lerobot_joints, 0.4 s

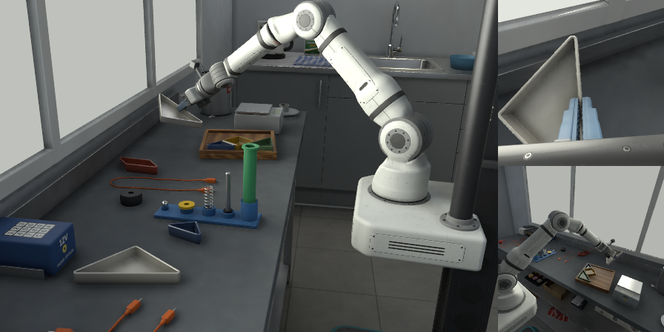R joints 22 41 85 103 0 71, 795 -296 115, 75 -30 -60, -31 -95 8, 3. Torso joints 444. Base. Camera 151 1356 546, 22 -91 -34, -97 -24 2
{"j1.pos": 22.0, "j2.pos": 41.4, "j3.pos": 85.1, "j4.pos": 102.8, "j5.pos": 0.4, "j6.pos": 71.1, "grip.pos": 3, "t1.pos": 443.7, "forward.pos": 0.0, "left.pos": 0.0, "turn_left.pos": 0.0}

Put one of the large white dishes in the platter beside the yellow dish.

{"j1.pos": 26.7, "j2.pos": 40.8, "j3.pos": 84.5, "j4.pos": 77.6, "j5.pos": 18.4, "j6.pos": 82.3, "grip.pos": 0, "t1.pos": 443.7, "forward.pos": 0.2, "left.pos": 0.0, "turn_left.pos": 0.0}
